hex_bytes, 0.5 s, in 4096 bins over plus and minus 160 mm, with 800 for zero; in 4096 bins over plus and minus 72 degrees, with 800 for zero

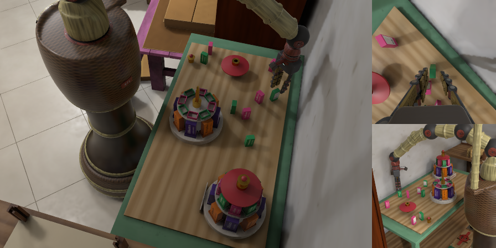R 405 1118 922, 0 100 0, 52 0 -85, 34. Base. Camera 1986, 0 84 54, 100 0 0

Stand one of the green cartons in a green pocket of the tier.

7E77D99CC8037FB843DD7800800800
